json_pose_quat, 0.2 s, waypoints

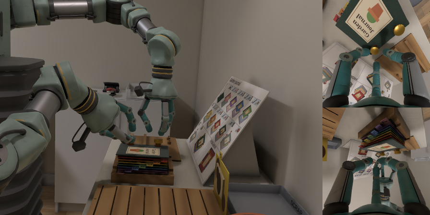R 439 -49 939, 62 53 -58, -35 85 40, 17, tips 0 -17 147, 14 8 147, -14 8 146. L 531 81 922, -1 -2 -100, -95 32 0, 35, tips 0 26 146, 22 -13 147, -22 -12 147. Base. Camera 414 -905 1168, 12 98 -18, 99 -11 6
{"right": {"position": [0.439, -0.049, 0.939], "rotation": [0.375, -0.085, 0.884, 0.265], "gripper": 0.017, "thumb": [0.000, -0.017, 0.147], "index": [0.014, 0.008, 0.147], "middle": [-0.014, 0.008, 0.146]}, "left": {"position": [0.531, 0.081, 0.922], "rotation": [0.008, 0.584, -0.812, 0.005], "gripper": 0.035, "thumb": [0.000, 0.026, 0.146], "index": [0.022, -0.013, 0.147], "middle": [-0.022, -0.012, 0.147]}, "base": [0.000, 0.000, 0.000]}

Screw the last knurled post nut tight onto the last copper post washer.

{"right": {"position": [0.435, -0.056, 0.946], "rotation": [0.375, -0.086, 0.884, 0.264], "index": [0.014, 0.008, 0.146], "middle": [-0.014, 0.008, 0.147]}, "left": {"position": [0.510, 0.156, 0.976], "rotation": [0.009, 0.584, -0.812, 0.004], "middle": [-0.022, -0.013, 0.147]}}
